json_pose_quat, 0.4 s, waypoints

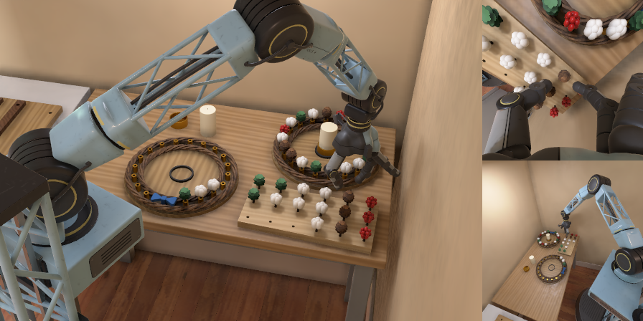R 754 -304 116, -1 1 -100, 84 -54 -1, 38, tips 0 -32 176, 30 122 159, 0 29 178, -30 122 159. Base. Camera -499 -821 1271, 63 44 -64, 57 -82 1
{"arm": {"position": [0.754, -0.304, 0.116], "rotation": [0.005, -0.878, -0.479, 0.003], "gripper": 0.038, "thumb": [0.000, -0.032, 0.176], "index": [0.030, 0.122, 0.159], "middle": [0.000, 0.029, 0.178], "ring": [-0.030, 0.122, 0.159]}, "base": [0.000, 0.000, 0.000]}

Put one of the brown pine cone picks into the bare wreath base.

{"arm": {"position": [0.754, -0.307, 0.065], "rotation": [0.004, -0.876, -0.483, 0.003], "thumb": [0.000, -0.030, 0.176], "index": [0.030, 0.125, 0.157], "middle": [0.000, 0.028, 0.178], "ring": [-0.030, 0.125, 0.157]}}
